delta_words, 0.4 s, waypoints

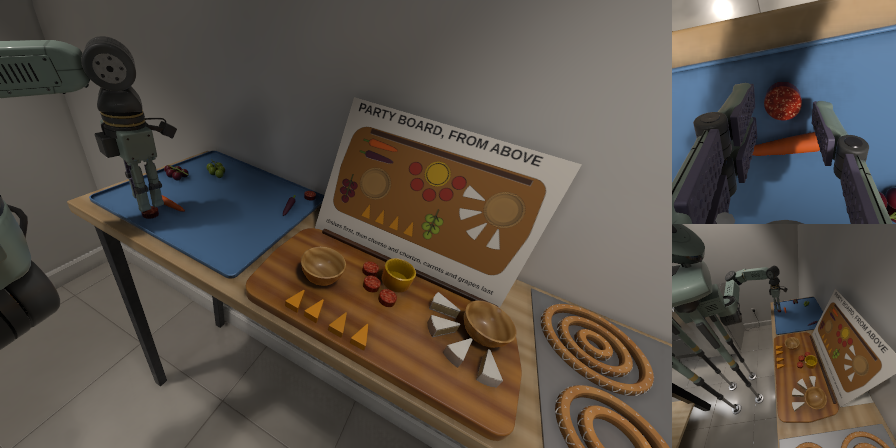R -343 379 538, 0 100 0, -79 0 62, 41. Base. Camera 435, 10 58 81, 99 -16 0

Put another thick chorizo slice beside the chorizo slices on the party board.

R down 33
